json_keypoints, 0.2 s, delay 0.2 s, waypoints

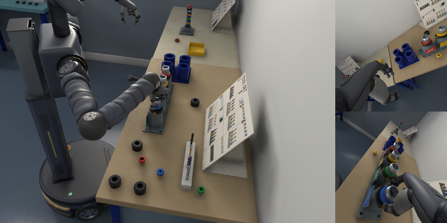R 416 -279 136, 0 0 -100, 65 76 0, 46, tips 15 15 124, 24 76 125, 6 76 125, -10 42 56, -22 42 51. L 420 300 303, 0 0 -100, -96 26 0, 46, tips 15 -16 124, 24 -77 125, 6 -78 125, -10 -40 66, -21 -39 59. Base. Camera 108 -1230 937, 28 71 -65, 95 -31 6
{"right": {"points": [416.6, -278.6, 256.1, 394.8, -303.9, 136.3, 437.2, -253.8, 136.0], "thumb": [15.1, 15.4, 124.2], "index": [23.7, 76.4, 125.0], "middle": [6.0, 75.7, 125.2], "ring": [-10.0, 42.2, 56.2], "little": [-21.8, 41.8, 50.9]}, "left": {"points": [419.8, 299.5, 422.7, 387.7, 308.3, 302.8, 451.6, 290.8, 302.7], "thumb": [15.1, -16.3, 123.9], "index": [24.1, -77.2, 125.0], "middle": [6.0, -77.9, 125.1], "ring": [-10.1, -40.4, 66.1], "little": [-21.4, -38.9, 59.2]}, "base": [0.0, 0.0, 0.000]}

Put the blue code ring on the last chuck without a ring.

{"right": {"points": [415.6, -278.9, 249.3, 399.1, -298.7, 129.3, 431.9, -260.2, 129.2], "thumb": [16.2, 27.4, 123.2], "index": [22.7, 70.4, 125.0], "middle": [6.0, 69.7, 124.2], "ring": [-10.1, 42.4, 56.0], "little": [-21.3, 41.4, 51.2]}, "left": {"points": [419.7, 298.8, 422.7, 387.0, 307.8, 302.7, 452.1, 290.0, 302.6], "thumb": [15.0, -16.4, 124.0], "index": [24.1, -77.1, 125.0], "middle": [6.0, -78.3, 124.9], "little": [-20.6, -39.0, 59.4]}}
